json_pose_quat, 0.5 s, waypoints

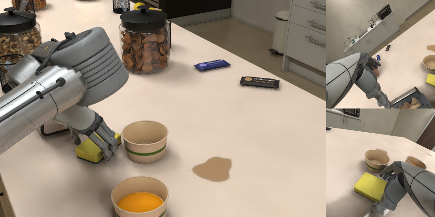R 534 93 30, 24 16 -96, 56 -83 0, 86, tips 10 0 133, 25 102 135, 6 102 135, -12 103 131. L 570 309 357, 0 0 -100, -100 0 0, 104, tips 9 10 133, 25 -112 135, 7 -113 135, -11 -113 131. Camera 259 -770 614, 42 77 -48, 87 -48 -2
{"right": {"position": [0.534, 0.093, 0.030], "rotation": [0.042, -0.946, -0.290, -0.141], "gripper": 0.086, "thumb": [0.010, 0.000, 0.133], "index": [0.025, 0.102, 0.135], "middle": [0.006, 0.102, 0.135], "ring": [-0.012, 0.103, 0.131]}, "left": {"position": [0.570, 0.309, 0.357], "rotation": [0.001, 0.707, -0.707, -0.001], "gripper": 0.104, "thumb": [0.009, 0.010, 0.133], "index": [0.025, -0.112, 0.135], "middle": [0.007, -0.113, 0.135], "ring": [-0.011, -0.113, 0.131]}}

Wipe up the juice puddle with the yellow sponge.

{"right": {"position": [0.533, 0.094, 0.027], "rotation": [0.038, -0.953, -0.267, -0.140], "gripper": 0.059, "thumb": [0.013, 0.015, 0.134], "index": [0.025, 0.089, 0.135], "middle": [0.007, 0.088, 0.135], "ring": [-0.012, 0.089, 0.131]}, "left": {"position": [0.570, 0.309, 0.358], "rotation": [0.000, 0.707, -0.707, -0.001]}}
